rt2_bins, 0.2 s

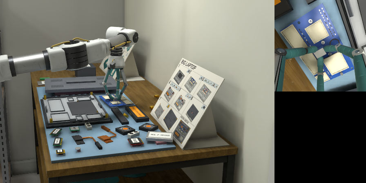R 721 52 36, 0 0 -100, -55 84 1, 18, tips 0 -14 198, 13 8 198, -14 9 199. Base. Camera 255 -1649 553, 31 91 -27, 95 -32 1

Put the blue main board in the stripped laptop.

0 128 128 134 128 128 128 250 128 128 128 128 128 128 128 128 128 128 128 128
